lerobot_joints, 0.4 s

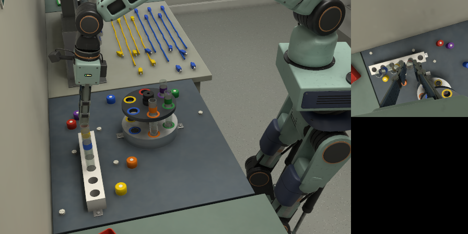R joints -19 53 -9 65 9 52 -4, 693 162 155, 17 4 -98, 22 -98 0, 23. Torso joints 421. Camera 462 1125 853, -2 -80 -59, -100 3 -1
{"j1.pos": -18.6, "j2.pos": 53.2, "j3.pos": -9.2, "j4.pos": 65.1, "j5.pos": 9.3, "j6.pos": 52.1, "j7.pos": -4.0, "grip.pos": 17, "t1.pos": 420.8}

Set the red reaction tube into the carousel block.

{"j1.pos": -18.6, "j2.pos": 50.2, "j3.pos": -9.4, "j4.pos": 64.1, "j5.pos": 8.8, "j6.pos": 56.2, "j7.pos": -3.7, "grip.pos": 0, "t1.pos": 420.9}
